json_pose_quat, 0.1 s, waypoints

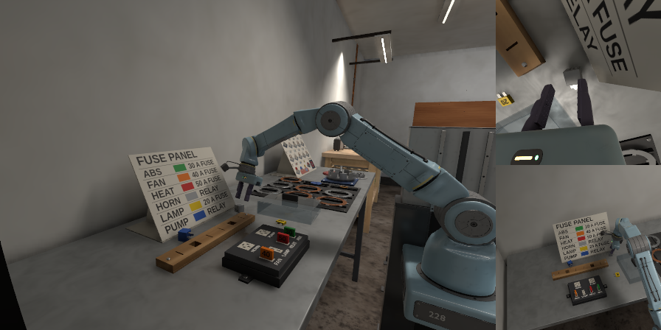R 85 -655 59, 34 -10 -93, -29 -96 -1, 38. Base. Camera 842 -182 323, -85 -49 -16, -50 86 2
{"arm": {"position": [0.085, -0.655, 0.059], "rotation": [0.023, 0.973, -0.145, 0.179], "gripper": 0.038}, "base": [0.000, 0.000, 0.000]}

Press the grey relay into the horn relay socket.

{"arm": {"position": [0.081, -0.660, 0.049], "rotation": [0.026, 0.973, -0.146, 0.178]}}
